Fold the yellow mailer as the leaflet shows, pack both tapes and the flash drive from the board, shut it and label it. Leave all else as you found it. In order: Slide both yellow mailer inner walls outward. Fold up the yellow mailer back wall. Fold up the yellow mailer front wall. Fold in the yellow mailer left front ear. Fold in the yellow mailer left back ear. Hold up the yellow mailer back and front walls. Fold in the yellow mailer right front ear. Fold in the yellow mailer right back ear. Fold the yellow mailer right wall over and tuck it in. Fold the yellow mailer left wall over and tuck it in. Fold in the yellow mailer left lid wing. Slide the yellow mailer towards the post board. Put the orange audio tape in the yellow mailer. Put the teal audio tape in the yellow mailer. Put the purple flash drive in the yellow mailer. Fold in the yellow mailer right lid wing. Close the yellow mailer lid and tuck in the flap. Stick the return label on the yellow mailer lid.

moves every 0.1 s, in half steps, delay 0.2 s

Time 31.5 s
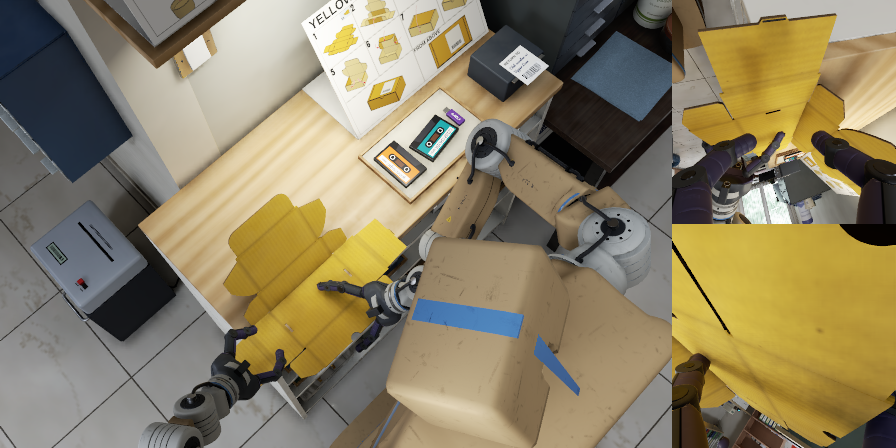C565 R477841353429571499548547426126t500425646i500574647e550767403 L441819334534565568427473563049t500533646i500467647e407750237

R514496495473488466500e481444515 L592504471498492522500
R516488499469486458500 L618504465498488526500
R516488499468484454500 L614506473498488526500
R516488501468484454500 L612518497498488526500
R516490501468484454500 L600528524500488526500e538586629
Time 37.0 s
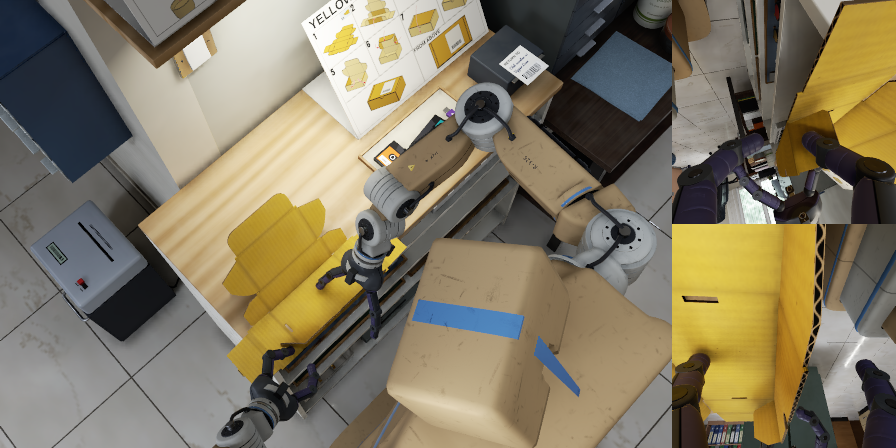C565 R480830354471588463570494429126t500425646i500574647e543744406 L456827330532561572425470559034t500524646i500474646e419774227

L531494538t500493498i500511497
L530498526t500487496i500519494
L525498516t500486495i500521492
L521498506t500491497i500514495
L518498501t500491498i500513496
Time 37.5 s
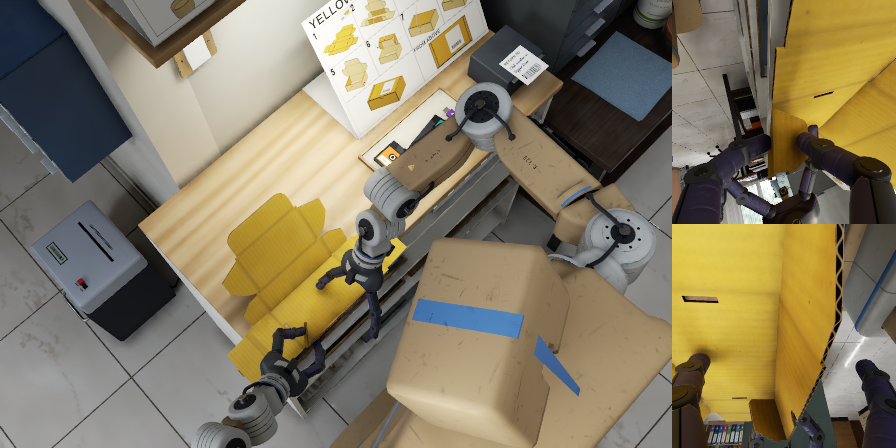C565 R480830354471588463570494429126t500425646i500574647e543744406 L462827338532562572425470559012t500515643i500486643e420779236

L512500499t500492498i500511497
L504498498i500507498
L489492493t500498499i500502499
Rt500517506 L469484488t500500499i500500499
L438474481498502498500t500503500i500499499
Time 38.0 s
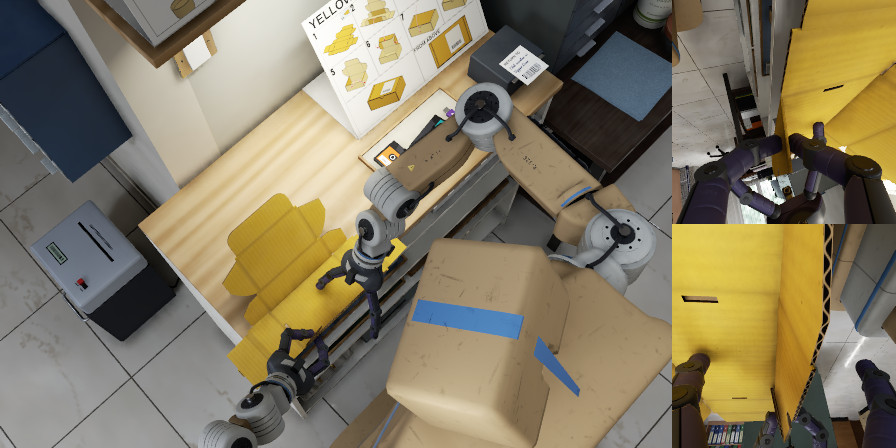C565 R480830354471588463570494429126t500425646i500574647e543744406 L463826338532562572425470559002t500510642i500491642e420779236

L414470474494504494500t500505500i500498499
L402472477491506493500t500507501i500496500
Rt500517505 L401474487489506493500t500509502i500491502
L409488515489506493500t500509503i500489504
L415500545489504493500t500508503i500490504e481484572
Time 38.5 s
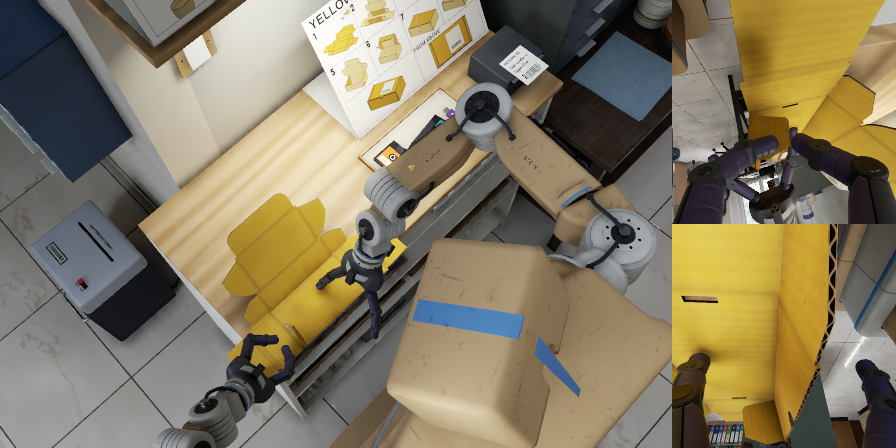C565 R480830354471588463570494429126t500425646i500574647e543744406 L443821333537563568426476563015t500517643i500485642e414767231

Rt500516505 L425512564491504493500t500506502e485490595
L427514570491504493500i500496501
L431516569489506493500
L437516569490504495500
Rt500515504 L471524570492504495500
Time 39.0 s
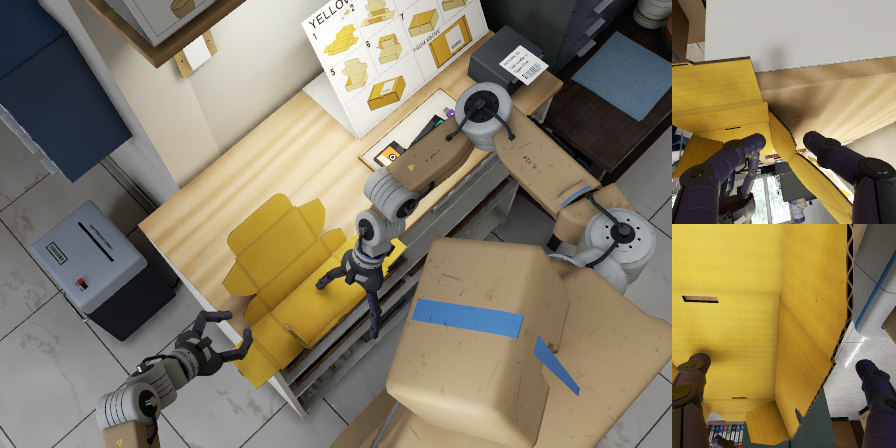C565 R480830354471588464570494429126t500425646i500574647e543744406 L423823348546565561428487568034t500526646i500475646e411764256

L515532569492502497500
L544520529492502499500
L554494478
Rt500515505 L551480454496500498500
L546478466494504494500i500499501
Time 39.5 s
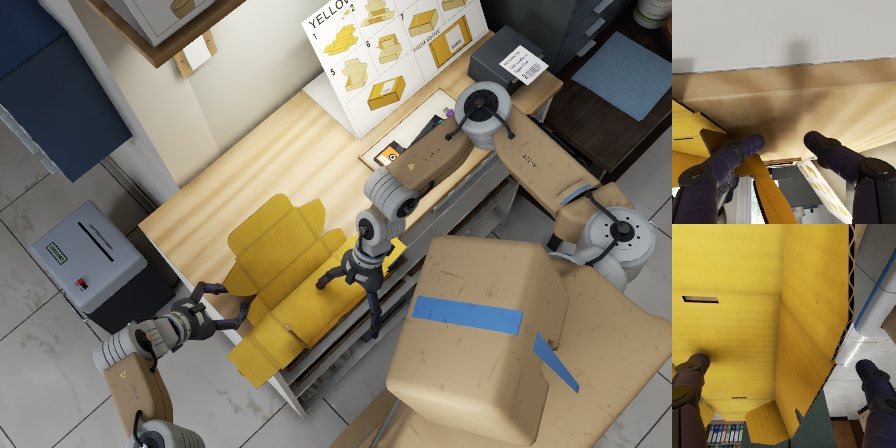C565 R480830354471588463571494430126t500425646i500574647e542744406 L426828357551567555430495571034t500526646i500475646e415763272

L547484490489506491500i500498501
L551486508489508489500t500499501i500500501
L548492518489508489500t500497500i500505499
L544498527489506489500t500493498i500510497
L534504527487506489500t500486496i500519494
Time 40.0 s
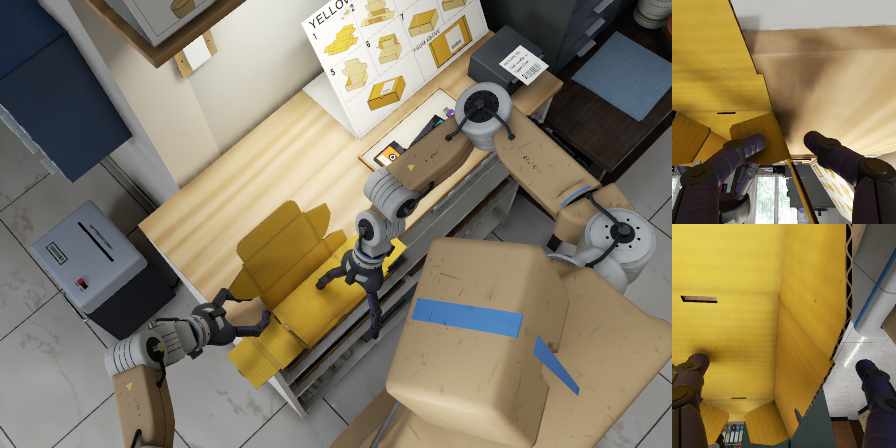C565 R480830354471588463571494429126t500424646i500574647e543744406 L437824355558567547434505575032t500525646i500477646e415763272

Rt500516505 L524506524489506489500t500483494i500523491
L512506521493504492500t500489497i500515495
L505506516t500490497i500512496
Lt500491498i500509498
Lt500492498
